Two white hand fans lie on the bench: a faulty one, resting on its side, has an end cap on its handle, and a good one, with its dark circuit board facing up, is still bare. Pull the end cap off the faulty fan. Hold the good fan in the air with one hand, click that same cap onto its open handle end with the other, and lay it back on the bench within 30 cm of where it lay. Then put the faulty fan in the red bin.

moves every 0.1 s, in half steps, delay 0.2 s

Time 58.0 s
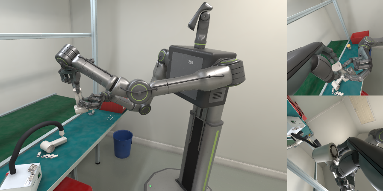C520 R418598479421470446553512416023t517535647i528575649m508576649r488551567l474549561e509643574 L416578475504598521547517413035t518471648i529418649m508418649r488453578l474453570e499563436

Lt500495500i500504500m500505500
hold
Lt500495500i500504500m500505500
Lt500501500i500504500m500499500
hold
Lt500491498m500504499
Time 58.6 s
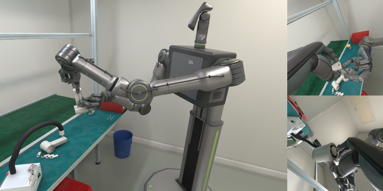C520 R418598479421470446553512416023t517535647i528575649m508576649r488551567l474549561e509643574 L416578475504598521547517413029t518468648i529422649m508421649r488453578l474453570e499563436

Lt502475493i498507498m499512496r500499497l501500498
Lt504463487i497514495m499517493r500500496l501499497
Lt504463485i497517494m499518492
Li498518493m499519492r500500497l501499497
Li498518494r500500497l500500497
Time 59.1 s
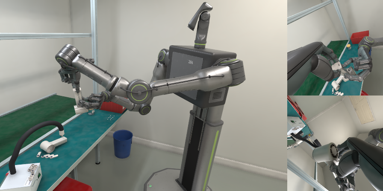C520 R418598479421470446553512416023t517535647i528575649m508576649r488551567l474549561e509643574 L416578475504598521547517413025t518465648i528423649m507422649r488452575l475453568e499563436

Lr500500497
Lr500499497l500500497
Lr500499497l500499497
hold
Lr500499497l500499498
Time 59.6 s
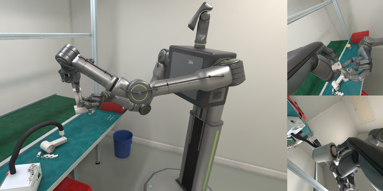C520 R418598479421470446553512416023t517535647i528575649m508576649r488551567l474549561e509643574 L416578475504598521547517413025t518465648i528423649m507422649r489452571l475452564e499563436

hold
L504498498502500500500
L506500498t503464486r499498499l500499499
L506504498
L506508500
L506512502
L506516504
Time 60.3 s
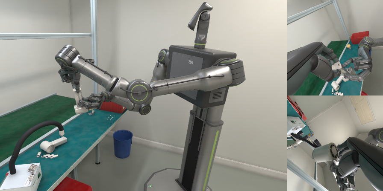C520 R418598479421470446553512416023t517535647i528575649m508576649r488551567l474549561e509643574 L416579475504597522547518413025t518465648i528423649m507422649r488450567l474450561e499563436

L506518504
L506520504
L506522502
L508522502
L508522502
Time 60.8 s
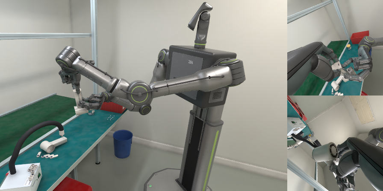C520 R418599479421470446553512416023t519535648i528575649m508576648r488551567l474549561e509643575 L416580475504597522547518413025t518465648i528423649m507422649r488449567l474450561e500565436

Rt502535486 L508522502
hold
L508520502
L508520502
hold
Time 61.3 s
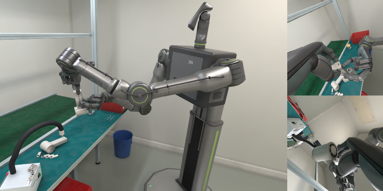C520 R419600479421470446553512416023t520535648i528575649m508576648r488551567l474549561e510643575 L416581475504597522547518413024t518465648i528423649m507422649r488449567l474450561e500566437

hold
hold
L506510500
L506500498
L506492496
L506486494
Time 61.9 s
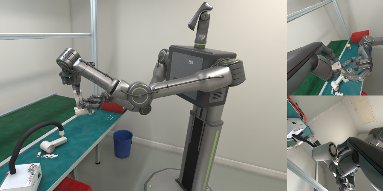C520 R419600479421471446553512416023t521535647i528575649m508576648r488551567l474549561e510643575 L416582475504597522547518413024t518465648i528423649m507422649r488449567l474450561e500566437

L504484494
L504482496
hold
hold
Rt504535486
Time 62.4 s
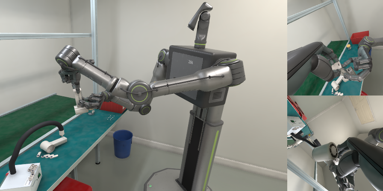C520 R418598479422469446553512416023t519535647i528575649m508576649r488551567l474549561e509643574 L416579475505597522547518413025t518465648i528423649m507422649r488449567l474450561e499564436

L504494498
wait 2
Lt503472490i498513496m500514495r500499499
Lt501490498i499505499m500505499r500500499
Lt500501500i500499500m499500500r500501500
Lm500500499r500501500
Lt500500499m500499499
Lt500500499i500499500r500499500
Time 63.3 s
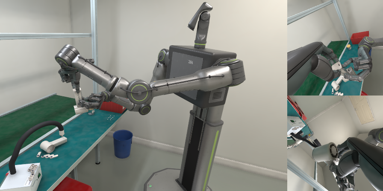C520 R418598479422470446553512416023t519535647i528575649m508576649r488551567l474549561e509643574 L416578475505597522547518413028t518467648i528421649m506421650r488450567l474450561e499563436

Lt500503500i500497500m500497500
Lt500508500i500494500m500493500r500501502l501502502
Li500494500r500504504l500501504
Lt500505500i500496500r500502507l501502507
L506496500m501499500r500501505
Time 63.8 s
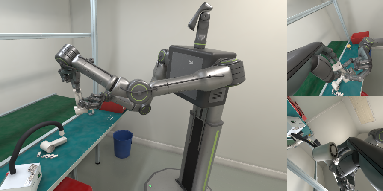C520 R418599479421470446553512416023t520535647i528575649m508576649r488551567l474549561e509643574 L416578474504597522547518413037t518471648i528417649m507416649r488450568l474451562e499563436

L506490498r500500503l500500504
L504482498r500500502l500500502
L502470494r500500502l500500502
L502464494r500500502
L504468494r500500503
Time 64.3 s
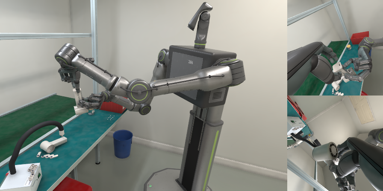C520 R418598479421470446553512416023t520535647i528575649m508576649r488551567l474549561e509643574 L416577474505597522547518413042t518474647i528414649m508414649r488452575l474452569e499562436

Ll501501501
Lr500500502
hold
hold
R498508502502504494500 L504496500
R492518508501508486500 L504494500
